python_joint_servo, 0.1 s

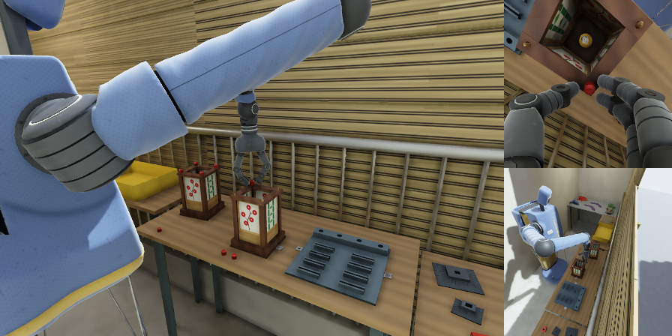R joints 117 23 -114 117 -69 15 46, 652 -39 222, 1 -2 -100, -71 71 -2, 26, tips 0 -25 177, 15 23 178, -15 24 178. Torso joints 662. Base. Camera -55 -762 595, 67 68 -31, 70 -71 -4
arm.servo_j([2.035, 0.410, -1.994, 2.039, -1.199, 0.268, 0.804])
arm.gripper.move(0.026)
arm.move_thumb(0.000, -0.025, 0.177)
arm.move_index(0.015, 0.023, 0.178)
arm.move_middle(-0.015, 0.024, 0.178)
torso.move(0.662)
base.move(0.000, 0.000, 0.000)

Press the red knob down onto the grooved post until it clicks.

arm.servo_j([2.054, 0.401, -1.983, 2.051, -1.214, 0.268, 0.823])
arm.move_index(0.015, 0.024, 0.178)
